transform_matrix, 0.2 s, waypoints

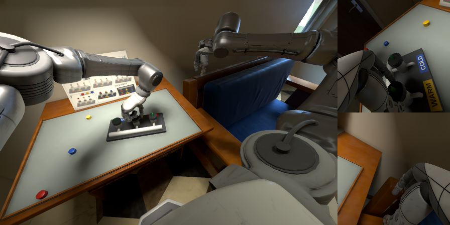R 569 -483 228, 0 0 -100, 96 -26 0, 29, tips 14 20 134, 17 82 135, 7 47 80, -11 43 71. L 548 -82 86, 0 0 -100, 1 -100 0, 26, tips 14 -21 134, 16 -80 135, 6 -47 79, -11 -43 71. Base. Camera 126 -44 504, 62 -35 -70, -49 -87 0
right matrix: 0.262 0.965 0.003 0.569 0.965 -0.262 0.000 -0.483 0.000 0.003 -1.000 0.228; gripper: 0.029; thumb: 0.014 0.020 0.134; index: 0.017 0.082 0.135; middle: 0.007 0.047 0.080; ring: -0.011 0.043 0.071
left matrix: 1.000 0.009 0.002 0.548 0.009 -1.000 -0.003 -0.082 0.002 0.003 -1.000 0.086; gripper: 0.026; thumb: 0.014 -0.021 0.134; index: 0.016 -0.080 0.135; middle: 0.006 -0.047 0.079; ring: -0.011 -0.043 0.071
base: 0.000 0.000 0.000

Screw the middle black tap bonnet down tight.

right matrix: 0.262 0.965 0.003 0.569 0.965 -0.262 0.000 -0.482 0.000 0.003 -1.000 0.228; thumb: 0.014 0.019 0.134; ring: -0.011 0.044 0.071
left matrix: 0.968 0.251 -0.007 0.547 0.251 -0.968 0.001 -0.082 -0.006 -0.003 -1.000 0.085; gripper: 0.020; thumb: 0.015 -0.026 0.134; index: 0.016 -0.076 0.135; middle: 0.006 -0.047 0.080; ring: -0.011 -0.043 0.072
